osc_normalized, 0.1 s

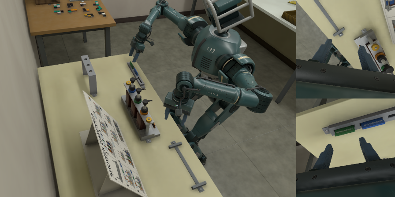R 399 -321 87, 34 0 -94, 4 100 1, 63. L 470 350 231, 0 0 -100, 68 -73 0, 63. Base. Camera 909 898 995, -34 -63 -69, -91 40 9

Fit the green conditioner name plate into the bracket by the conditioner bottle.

[-0.005, 0.004, -0.005, 0.000, 0.000, 0.000, -0.14, 0.000, 0.000, 0.000, 0.000, 0.000, 0.000, -0.14, 0.000, 0.000, 0.000]
